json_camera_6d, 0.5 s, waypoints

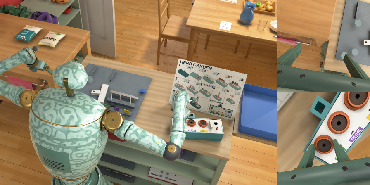R 242 158 1662, 11 61 78, 67 54 -51, 46. L -588 -134 1744, 12 33 94, 95 24 -21, 110. Base. Camera 1391, 2 -70 -72
{"right": {"position": [0.242, 0.158, 1.662], "rotation": [0.734, -0.582, 0.351, 0.671, 0.537, -0.511], "gripper": 0.046}, "left": {"position": [-0.588, -0.134, 1.744], "rotation": [0.289, -0.915, 0.282, 0.949, 0.236, -0.208], "gripper": 0.110}, "base": [0.000, 0.000, 0.000]}

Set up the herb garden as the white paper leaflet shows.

{"right": {"position": [0.213, 0.123, 1.654], "rotation": [0.737, -0.576, 0.354, 0.669, 0.545, -0.506], "gripper": 0.046}, "left": {"position": [-0.588, -0.133, 1.744], "rotation": [0.289, -0.915, 0.282, 0.949, 0.236, -0.208], "gripper": 0.110}, "base": [0.000, 0.000, 0.000]}
